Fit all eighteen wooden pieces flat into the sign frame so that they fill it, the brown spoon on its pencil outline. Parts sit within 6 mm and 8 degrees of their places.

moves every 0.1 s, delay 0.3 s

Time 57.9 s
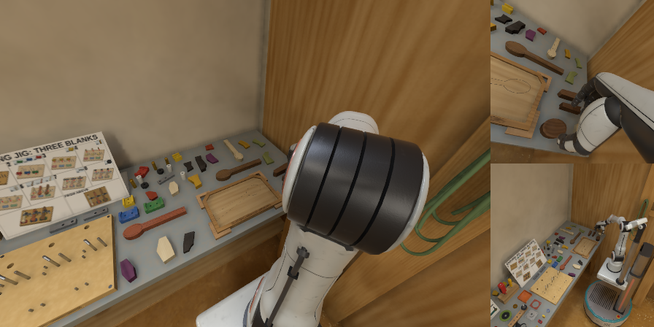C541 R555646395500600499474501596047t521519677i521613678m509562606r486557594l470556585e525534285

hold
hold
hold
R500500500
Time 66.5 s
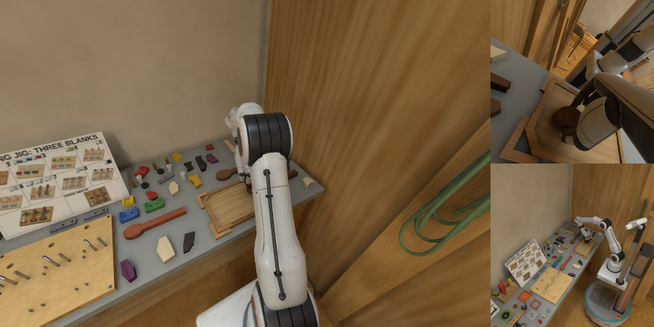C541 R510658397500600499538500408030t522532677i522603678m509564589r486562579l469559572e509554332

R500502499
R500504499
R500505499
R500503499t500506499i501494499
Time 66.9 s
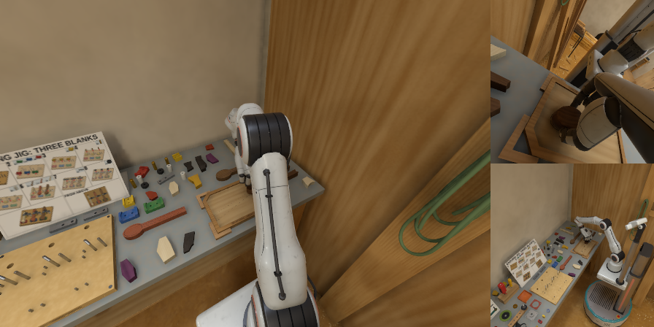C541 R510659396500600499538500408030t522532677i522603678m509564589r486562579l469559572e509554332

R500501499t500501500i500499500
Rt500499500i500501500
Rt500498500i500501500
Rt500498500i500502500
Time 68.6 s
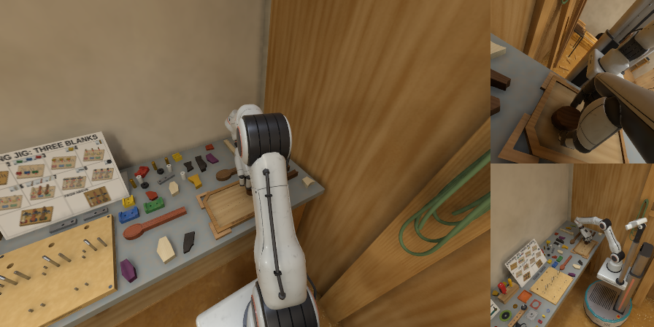C541 R510659396499600499538500408037t521526677i522607678m509562605r486558592l469556584e509554332

R541488519502494495500i500490500
R556496525503492493500t500505500i500495500
R561500528504491492500t500504500i500495500
R561501528505491492500t500504500i499496500
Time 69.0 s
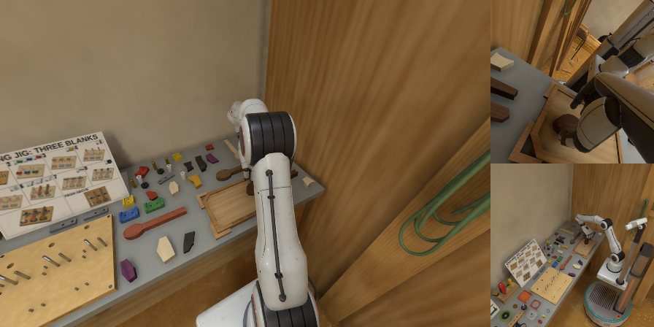C541 R520651401503600502543500410030t521530677i522602678m509562605r486557593l470556584e512553331

R560502527506491492500t501500500i499499500
R552505522505492493500t500504499i500495499m500500499r500500499l500500499
R536510515504494495500t500501500i500499500m500500501r500500501l500500501
R519510508t500503500i500497500m500501500r500499500l501500500
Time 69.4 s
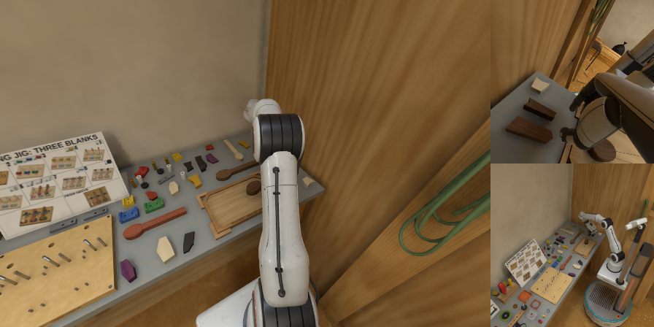C541 R546651413512599508555500416024t521534677i521598678m509562605r486557593l470556584e518556335

R507505502502499498500t501506499i501494499m500500497r500500497l501500498
Rt500501500i499500500m500500501r500500501l501500500
Rt499498500i499502500m500500502r500500501l500500501
Rt499497501
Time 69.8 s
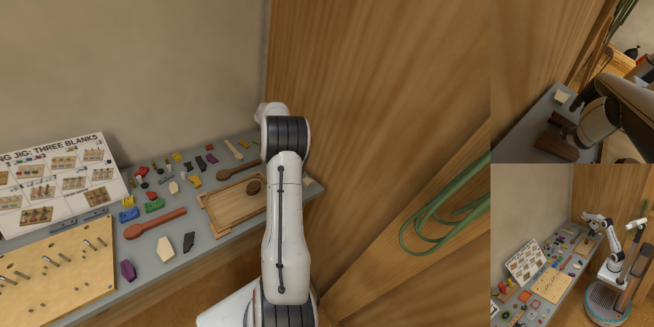C541 R556655418515598512559501419019t522538676i522594678m509562604r486557593l470556584e520558337

R500500499i500501500
hold
hold
hold
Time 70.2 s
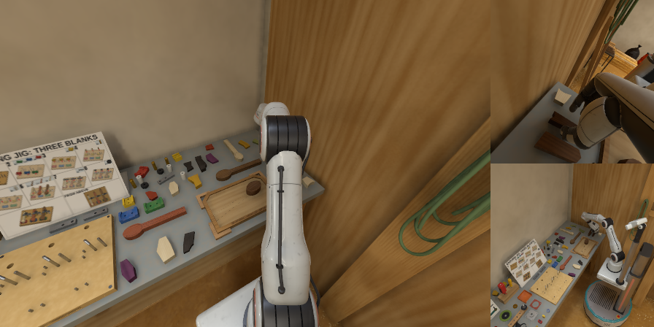C541 R556655418516598513559501419022t521536677i521597678m509562606r486557594l470555585e520558336

R500504498500500499500t500502500
R500509498t500506499i500496499m500500498r500500499l500500499
R499512499t500502500i500498500m499500500r500500501l501500500
R500510499500500500500t500503500r500501500
R500508499t501506499i501495499m500500498r500501498l500500498
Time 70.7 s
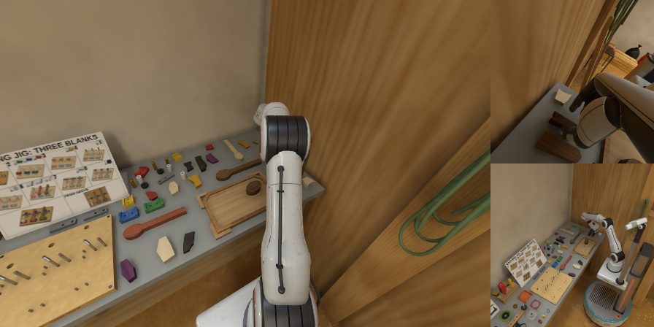C541 R556657418517598512559500419021t521537677i521597678m509562606r486557594l470555585e520558337

R500505499t500500499i500499500m500501500r499500500l499500500
R500502499t500497500m500500501r500499501l500500501
hold
Ri499500500
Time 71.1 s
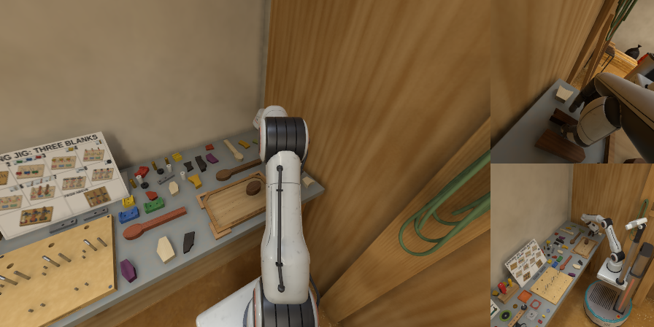C541 R556661418517598512559500419012t522543676i522592677m509562604r486558592l470556583e520560339

Rt500501500i499498500
Rt500504500i500496500
hold
Rt500504500i500495500
Rt500503500i500496500
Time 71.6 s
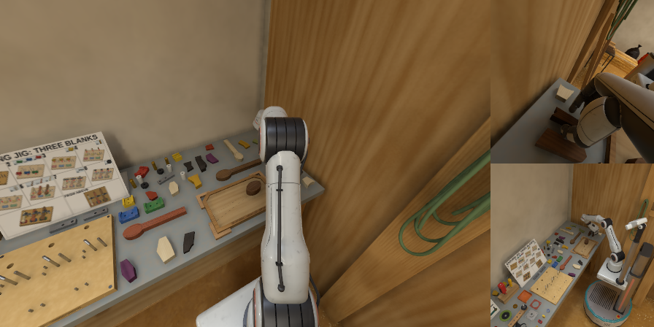C541 R556661418517598512559500419015t522541676i522593678m509561605r486557594l470555585e520560339

Rt500503500i501495500
Rt500503500i501495500
Rt500503500i501495500
Rt499500500i499499500
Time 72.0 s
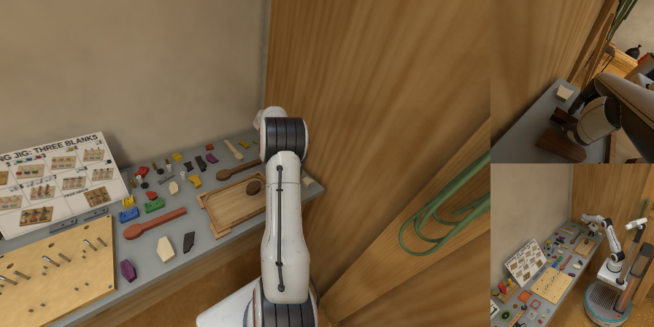C541 R556661418517598512559500419008t522545676i522587678m509561605r486557594l470555585e520560338

Rt500504499i500496499m500500499r500501499l500500499
Rt501509497i501492497m500500495r500500496l501500496
Rt501511497i501490497r500500496
Rm500500495r500500496l501501496
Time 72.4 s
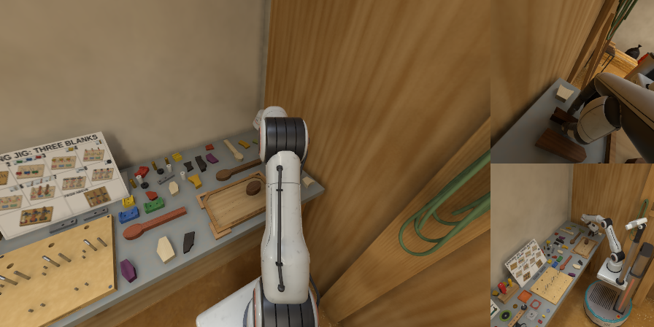C541 R556661418517598512559500419006t521546677i522585678m509562605r486557594l470556585e520560339

Rt501511497i501490497m500500496r500500496l501501496
Rm500500496r500500496
Rm500500496r500501496l500501497
Rm500500496r500501496l500501497
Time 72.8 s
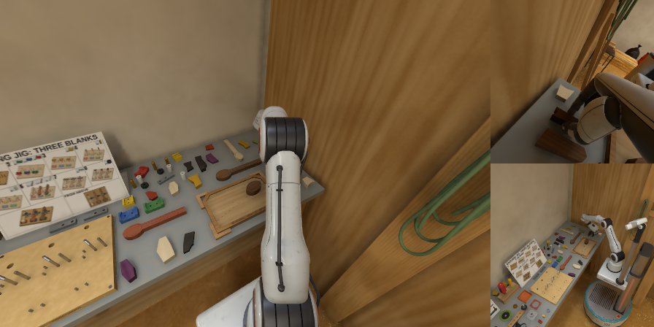C541 R556661418517598512559500419005t521547676i522584678m509562599r486557588l470556579e520560339

Rm500500496r500501496l500501497
Rm500500496r499501496l500501497
Rm500500496l500501497
R500498499m500501496r499502498l500501498
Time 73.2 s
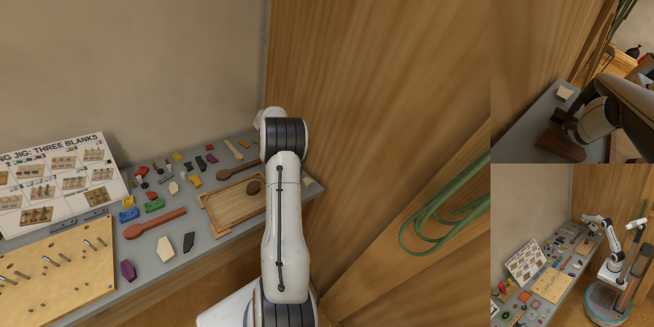C541 R556661418517598512559500419005t521547676i522584678m509562594r486558583l470558575e520560339

hold
hold
Rr500502499
hold
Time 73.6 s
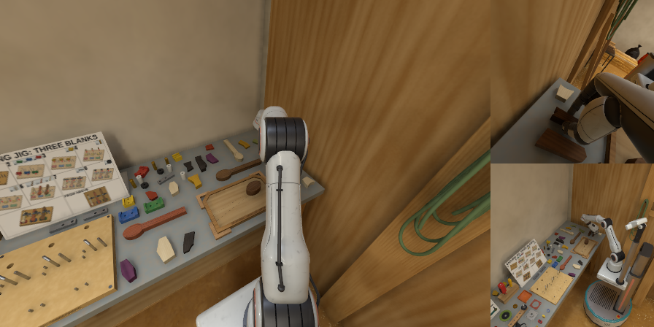C541 R556661418517598512559500419005t521547676i522584678m509563589r486559580l469559572e520560338

R500494498
R500484498
R499475498500499500500
R498470498500498500500
R492473495500489500500
R485480489500475500500
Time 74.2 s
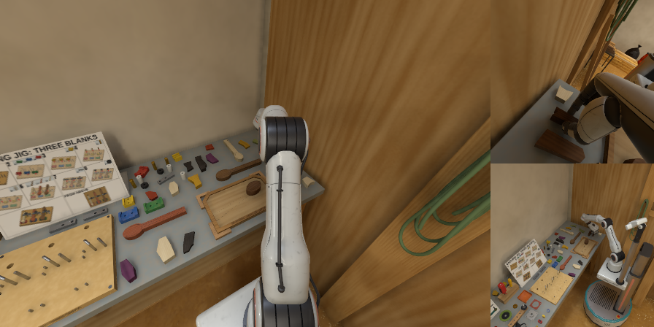C541 R556657417517598512559500419005t521547676i522584678m509564589r486561579l469559572e520557336

R478488483500467499500
R477493482500464499500
R477497483500463500500
R477499484500464500500
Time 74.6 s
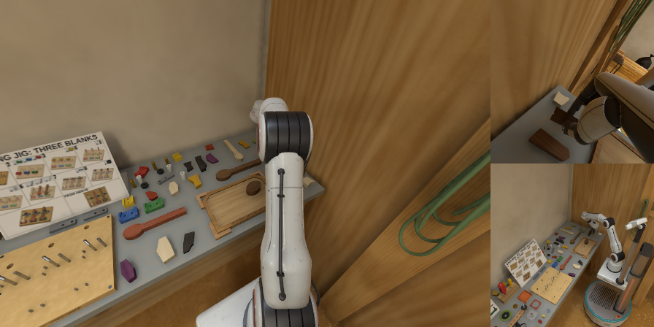C541 R552647415513598516578500437005t521547676i522584678m509564589r486561579l469559572e517547322

R477499484500464500500
R477499484500464500500
R478498484500464501500
R478498485500464501500
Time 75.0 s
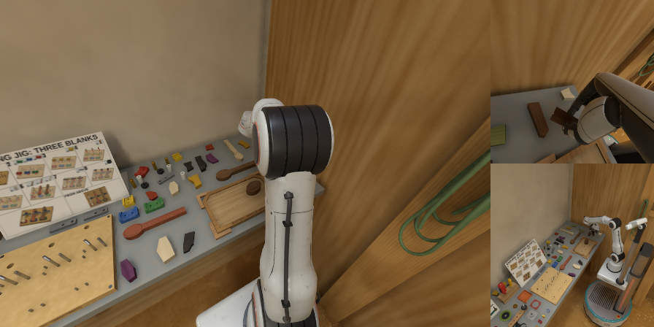C541 R541647409503598521599500487005t521547676i522584678m509564589r486561579l469559572e516537301

R478499485500464501500
R477499485500464501500
R479499487500466501500
R482499488500470501500
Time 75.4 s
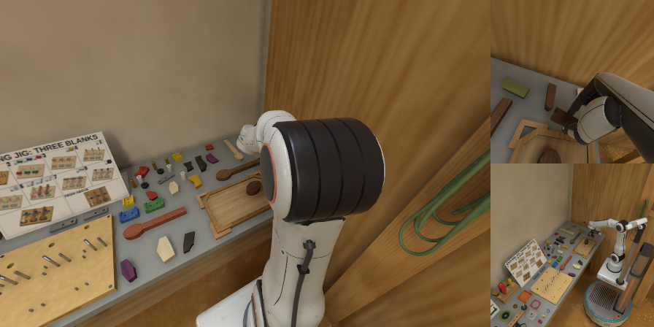C541 R530647403492598519591500541005t521547676i522584678m509564589r486561579l469559572e519533281

R484499490500474501500
R486499492500478501500
R488499493500480502500
R490499495500483502500
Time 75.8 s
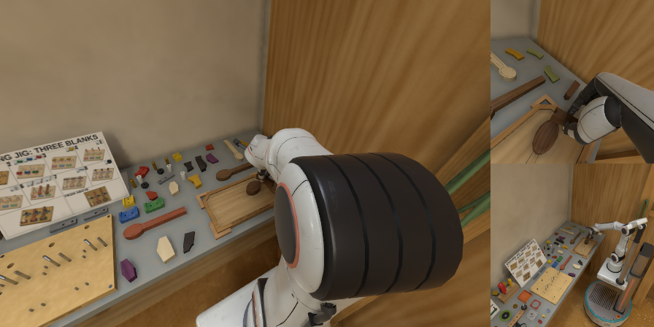C541 R521647397485598512562500579005t521547676i522584678m509564589r486561579l469559572e520533270

R492499496500486501500
R492500496500487501500
R491500496500488501500
R491499496500487501500
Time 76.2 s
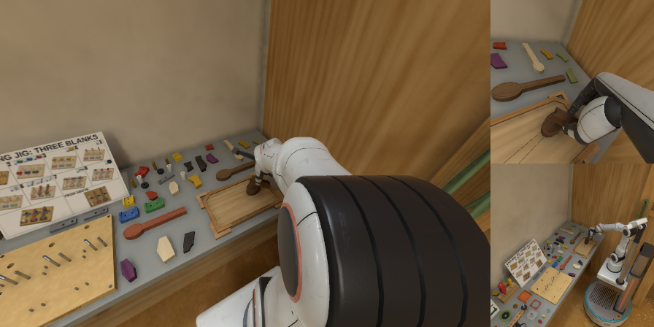C541 R515646394482598507537500593005t521547676i522584678m509564589r486561579l469559572e519533267

R491499495500486502500
R490499495500485502500
R488499494500484501500
R486499494500481501500
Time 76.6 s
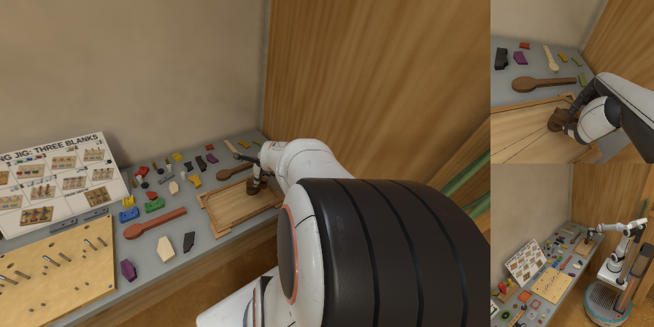C541 R512647392481598504518500598005t521547676i522584678m509564589r486561579l469559572e519533266

R484499492499477501500
R482499491499472502500
R479499490500469502500
R477500490500468502500
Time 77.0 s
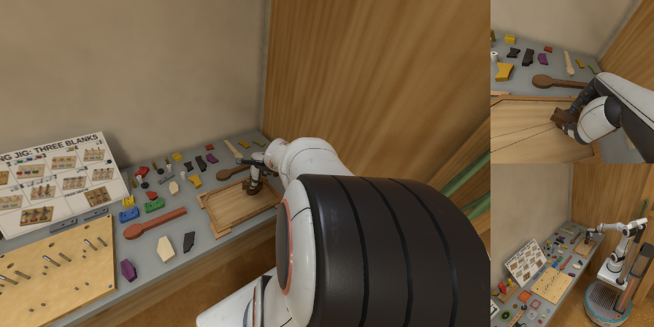C541 R506647388481598498491500600005t521547676i522584678m509564589r486561579l469559572e519533269

R478501490499469502500
R483504492499475502500
R489509494499484502500
R495514497499493502500
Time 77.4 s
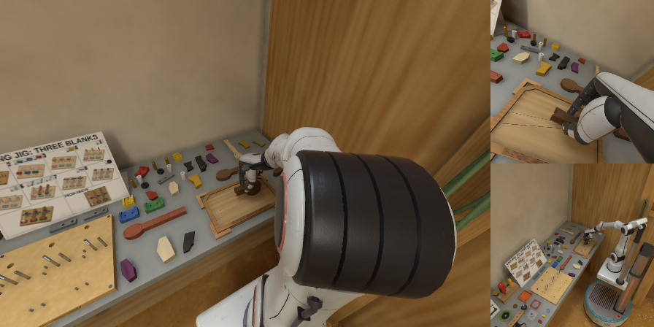C541 R498647384484598490448500585005t521547676i522584678m509564589r486561579l469559572e520533277

R498517499
R500514500499500501500
R500509499
hold
